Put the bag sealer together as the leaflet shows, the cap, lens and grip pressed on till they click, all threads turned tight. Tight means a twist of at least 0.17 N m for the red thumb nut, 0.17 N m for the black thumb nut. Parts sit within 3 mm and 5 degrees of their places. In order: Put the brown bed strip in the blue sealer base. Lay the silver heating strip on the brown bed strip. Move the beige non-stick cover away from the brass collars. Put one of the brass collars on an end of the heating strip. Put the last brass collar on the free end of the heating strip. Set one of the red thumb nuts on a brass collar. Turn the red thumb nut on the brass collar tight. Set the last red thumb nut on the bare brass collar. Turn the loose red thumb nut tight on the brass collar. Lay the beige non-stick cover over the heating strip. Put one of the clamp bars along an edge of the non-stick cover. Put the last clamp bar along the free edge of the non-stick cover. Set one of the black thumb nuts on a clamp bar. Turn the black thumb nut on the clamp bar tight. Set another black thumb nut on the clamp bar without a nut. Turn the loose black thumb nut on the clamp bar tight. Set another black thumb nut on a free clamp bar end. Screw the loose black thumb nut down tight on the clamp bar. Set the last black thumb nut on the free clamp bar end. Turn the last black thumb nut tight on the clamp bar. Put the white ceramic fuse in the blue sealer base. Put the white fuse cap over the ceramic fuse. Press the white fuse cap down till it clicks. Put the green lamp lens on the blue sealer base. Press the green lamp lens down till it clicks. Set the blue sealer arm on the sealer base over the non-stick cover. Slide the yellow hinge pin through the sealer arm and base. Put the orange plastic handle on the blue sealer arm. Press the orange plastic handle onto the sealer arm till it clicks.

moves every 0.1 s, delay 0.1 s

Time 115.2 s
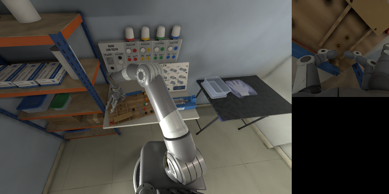C552 R437695385495600492446490417019t500478658i530624657m500520660r470625657e505572339

hold
hold
R500500500
hold
hold
R500503500
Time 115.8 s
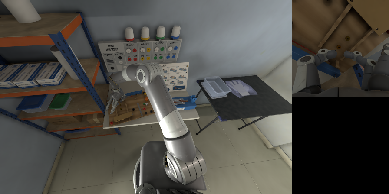C552 R437696385495600492445490417019t500478658i530624657m500520660r470625657e505572339

R500507500
R500513500500501500500
R500516501500502500500
R500516501
R501514500
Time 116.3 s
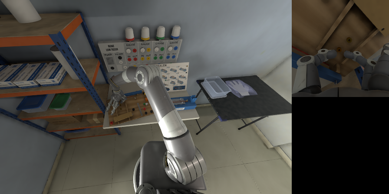C552 R437703385495600492444490418019t500478658i530624657m500520660r470625657e503577341

R500509500
R500505500
R500502500
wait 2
Rt500504500m500496500
Rm500495500
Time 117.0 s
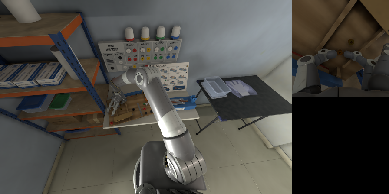C552 R437706385495600492444491418018t500479658i530624657m500520660r470625657e503578342

Rt500504500m500495500
Rt500499500m500499499
Rt500500499i500498502m500497498r500497502
Rt500501499i500493506m500496498r500493506
Rr500492506
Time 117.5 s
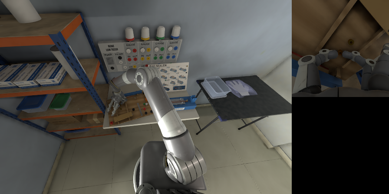C552 R437706385495600492444490418010t500481657i530622659m500515659r470622659e503578342

Rt500502500i500492506m500497499r500492506
Ri500492506m500497499r500492506
Rt500503499i500492506r500492505
Ri500492505r500492505
Ri500494504m500497499r500492505
